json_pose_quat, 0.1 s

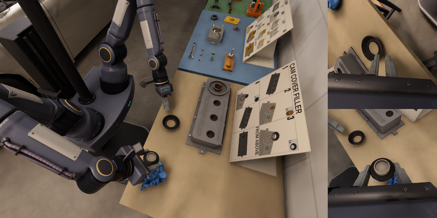R 421 -231 147, 37 55 -75, 83 -55 1, 55. L 388 59 52, 33 -43 -84, -51 67 -54, 14. Base. Camera 524 -397 739, -17 53 -83, 95 31 0
{"right": {"position": [0.421, -0.231, 0.147], "rotation": [0.165, -0.823, -0.443, -0.314], "gripper": 0.055}, "left": {"position": [0.388, 0.059, 0.052], "rotation": [0.090, -0.308, 0.908, -0.268], "gripper": 0.014}, "base": [0.000, 0.000, 0.000]}

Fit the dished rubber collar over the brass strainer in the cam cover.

{"right": {"gripper": 0.046}, "left": {"position": [0.395, 0.052, 0.039], "rotation": [0.090, -0.309, 0.908, -0.268]}}
